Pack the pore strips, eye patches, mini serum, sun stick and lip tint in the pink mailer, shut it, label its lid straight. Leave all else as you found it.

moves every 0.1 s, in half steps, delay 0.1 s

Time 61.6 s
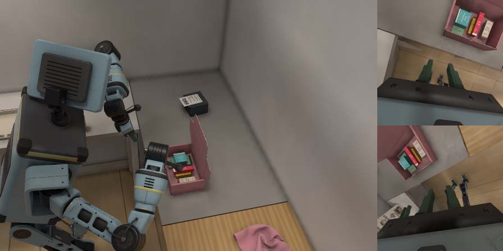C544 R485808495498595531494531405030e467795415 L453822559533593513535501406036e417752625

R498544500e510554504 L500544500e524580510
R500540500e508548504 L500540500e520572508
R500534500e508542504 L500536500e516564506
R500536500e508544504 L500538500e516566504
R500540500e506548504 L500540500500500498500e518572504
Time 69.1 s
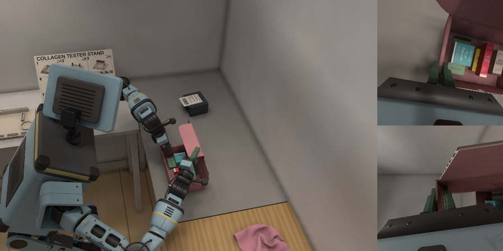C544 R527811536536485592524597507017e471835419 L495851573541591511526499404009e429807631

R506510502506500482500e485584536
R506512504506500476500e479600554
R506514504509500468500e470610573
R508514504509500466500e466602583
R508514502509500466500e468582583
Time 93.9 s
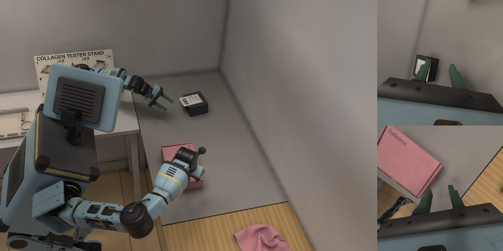C544 R521830511516594530589500454040e472788429 L491838642582557496444579475045e371813662

L516506592510492486500
L521510568508492488500
L521510542508494490500
L514506518
hold
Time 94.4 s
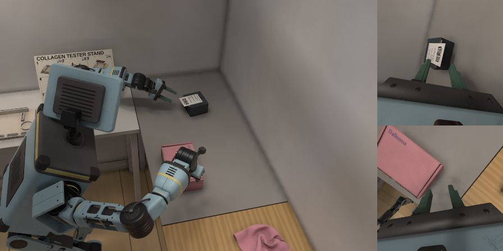C544 R521830511516594530589500454040e472788429 L495841661588548506454586479045e370814662

hold
L500500500
L504502500
L522510500
L542520499
L554524499
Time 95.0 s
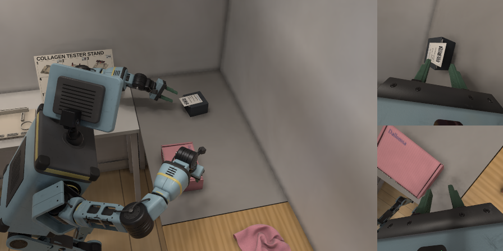C544 R521829511516594530589500454040e472788429 L497841661588548506454587479045e372814662

L554522501500500498468e554496491
L538510501
L522496502
L510496502
hold
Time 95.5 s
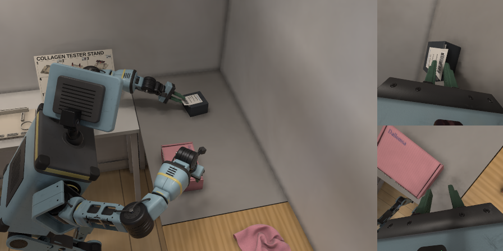C544 R521830511516594530589500454040e472788429 L509845661588547506455587479013e384814660

L500498500
L498498500500500500486
hold
L500500500
hold
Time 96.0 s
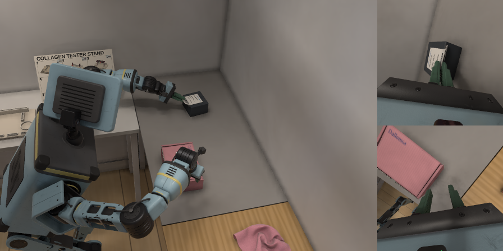C544 R521830511516594530589500454040e472788429 L509845661588547506455587479000e384814660

hold
hold
L500478500
L498452498
L496426492
L496414484500502500500
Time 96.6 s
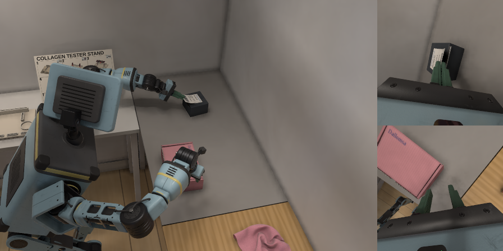C544 R521830511516594530589500454040e472788429 L509840661588547506455587479000e384812660

L497430454
L498456422502504502500e510476494
L498478404502504500500e514480494
L498494398500504500500
L498502396500506500500
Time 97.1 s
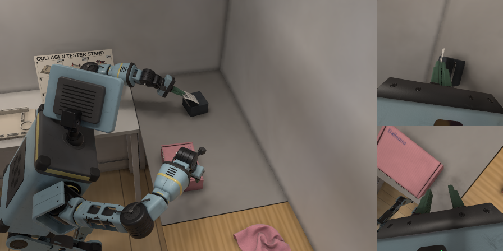C544 R521830511516594530589500454040e472789429 L508824646588547504454587481000e385807659

L498506396500506500500
L498502394500506500500
L498504394500506500500e538486485
L498502396
L496502396500504500500
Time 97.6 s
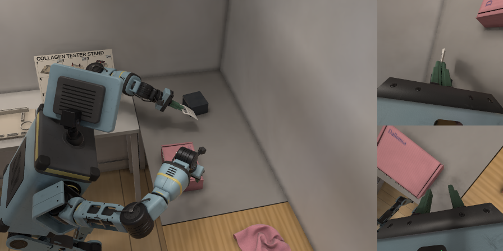C544 R521830511516594530589500454040e472789429 L508825616588547499453587483000e393805656

L496504396500506500500
L498504396500506500500e557490469
L498502396500506500500e561486461
L498500396500506498500e563488455
L498502394500506498500e563492453
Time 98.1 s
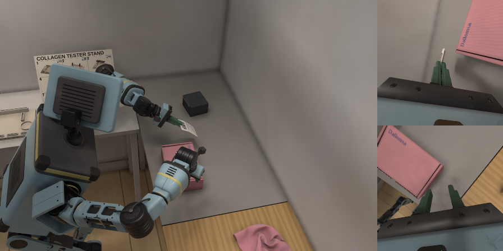C544 R521830511516594530589500454040e472788429 L507825587588547495453587485000e409802648

L498502396500506500500e563488445
L496504396500504500500e561490443
L496502398500504500500e559490437
L498502404500504500500e553490437
L498502418500504500500
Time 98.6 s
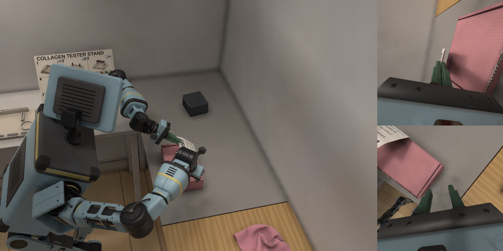C544 R521829511516594530589500454040e472788429 L506826558588547491452587488000e426799633

L499502442500504500500
L499502466
L498500484
hold
hold
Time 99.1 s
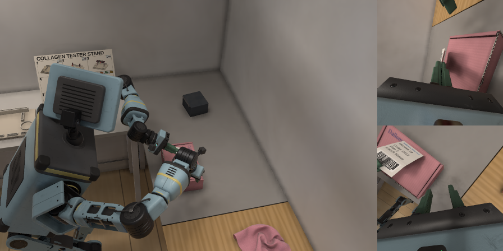C544 R521830511516594530589500454040e472788429 L506827544588547489452587489000e433798623

hold
L496514500
L492526500500502498500
L488530500
L486528500
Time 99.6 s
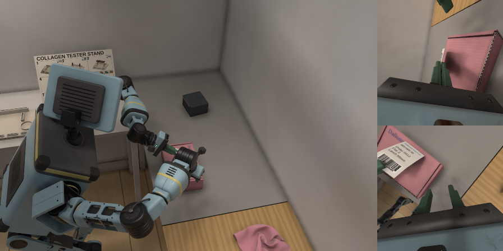C544 R521830511516594530589500454040e472788429 L505829543588546488452587489000e434800623

L486528498
L486526498
L484526498e502508498
L486528498e504506498
L490530498
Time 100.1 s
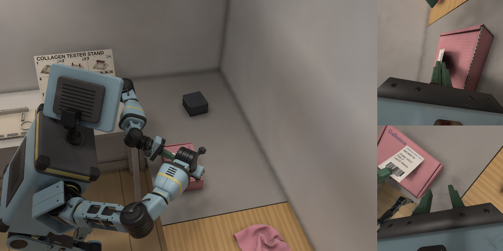C544 R521830511516594530589500454040e472788429 L501837543588546488453587489000e434804624

L492530498
L496528498
L498522500500500500514
L500510500500500500509
L500500500
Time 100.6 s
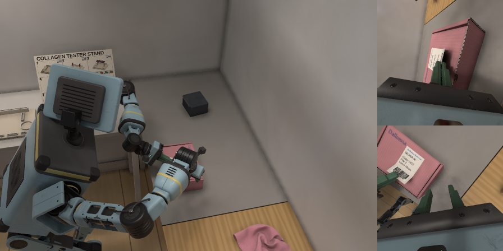C544 R521829511516594530589500454040e472789429 L499844542588546488453587489008e435809624

hold
L500498500
hold
hold
hold
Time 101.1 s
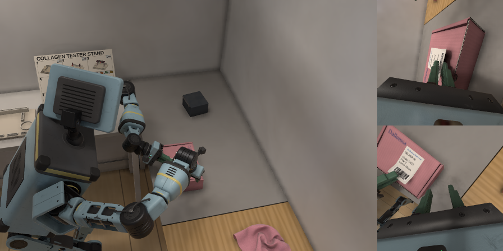C544 R521830511516594530589500454040e472789429 L499844542588546488453587489008e435809624

hold
R498504522 L482488502500498500500
R493510546 L466478507
R489516570500500498500 L464472517500500504500
R488518586 L467472529500500508540
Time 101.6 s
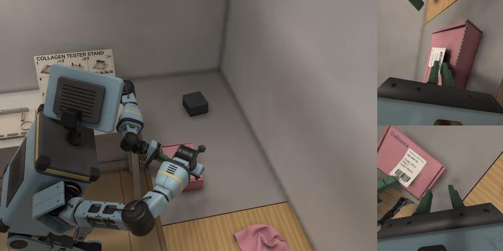C544 R521831516516594530589500454040e473789433 L496842543588546489453587489008e434807625

R486520594e514496574 L477466556498500514540e455468551
R486522594e512496576 L488462580494498522540e431466567
R486526586500498498500e509504570 L492460592493500526540e425470570
R489532572e507510560 L490458594493500526540e421476564
R495538550 L490456594493500526540e423482554
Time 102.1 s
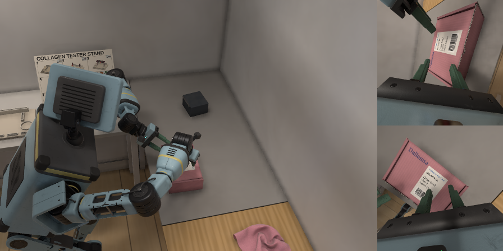C544 R517837540516594530589499454040e477788453 L490832560580559487440579486056e420799639

R497538528 L490456594493500526539e429486545
R498536512502500500500 L490458586494500524500
R500530504 L490464576496500522500
R500522500 L495476554498500516500
R500516500 L497486534498500510500
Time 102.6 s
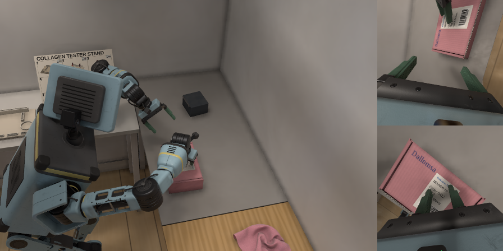C544 R516846548517594531589499454040e479793459 L487821585565574484424562482110e402796651

R500508498 L498494516
R500502498 L500498504500500502500
R500492498
R492480498
R458480491
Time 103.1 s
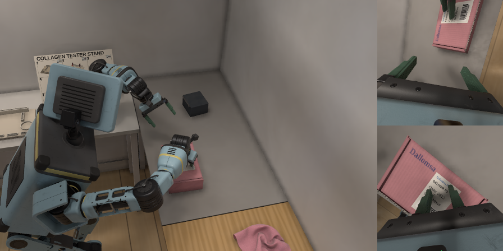C544 R516848548517594531589499455040e479793459 L487819589561577482421558481110e400796651

R426494484
R446506487 L498500500
R480514496500500500500
R498518500
R500516500
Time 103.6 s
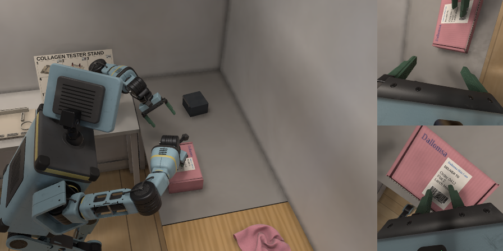C544 R505847545517594531589499454040e478790453 L486818589561577483421558481110e400796652

hold
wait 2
R502504500
R502508500
hold
R502506500
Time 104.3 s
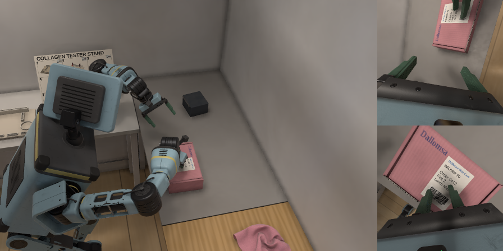C544 R505849545517594531589499455040e478791453 L486818589561577483421558481110e400796652

R502494500
R510484500500500502500
R542482509
R570492517
R552506513
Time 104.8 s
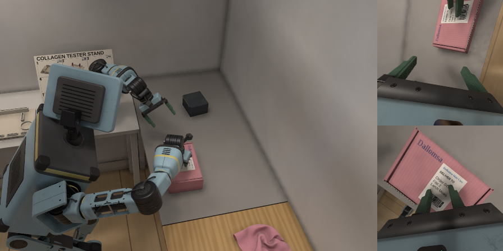C544 R511846546516594531589499454040e478791455 L486818589561577483421558481110e400796652

R520514504e502504512
R504514500
R500512500
hold
hold
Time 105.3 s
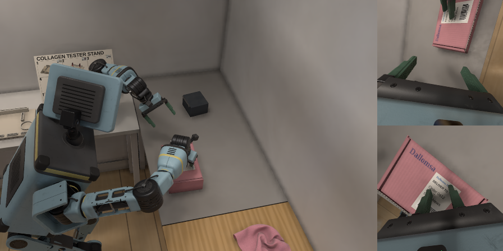C544 R516848548517594531589499455040e479793459 L486818589561577483421558481110e400796652

R500482498
R498454494
R493430474
R485426450500500500540
R482436426500500500540
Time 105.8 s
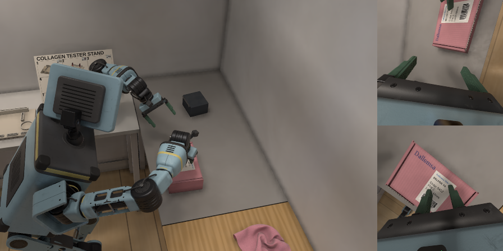C544 R515837543517594531589499454041e478790456 L487819589561577483421558481110e400796652

R478452410500500500540
R476462401500500500540e474484405
R474464401500500502533e468484409
R476468407e470498417
R480472420e479518432
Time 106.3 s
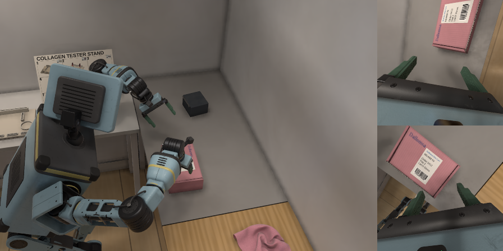C544 R508825518517593531589499454086e471784432 L486819589561577483421558481110e400796652

R485480442e487520452
R493490464
R496496484
hold
hold
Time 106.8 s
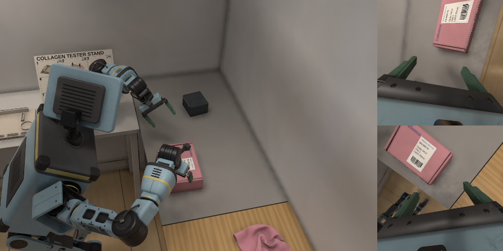C544 R506821507517594531589499454110e467787420 L487819589561577483421558481110e400796652

R500500500
hold
hold
hold
hold
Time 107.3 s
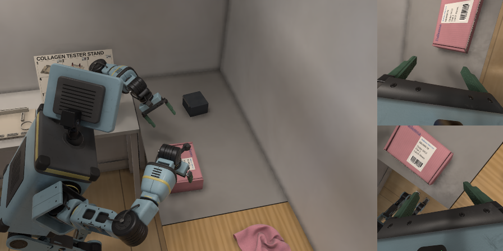C544 R506821507516594531589499454110e467787420 L487819589561577483421558481110e400796652

hold
hold
hold
hold
hold
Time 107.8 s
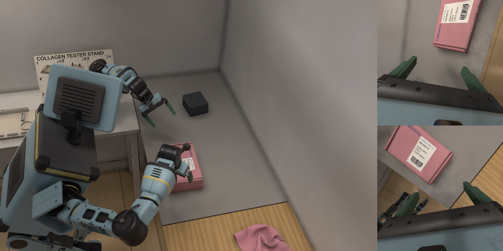C544 R506821507516594531589499454110e467787420 L487819589561577483421558481110e400796652

done
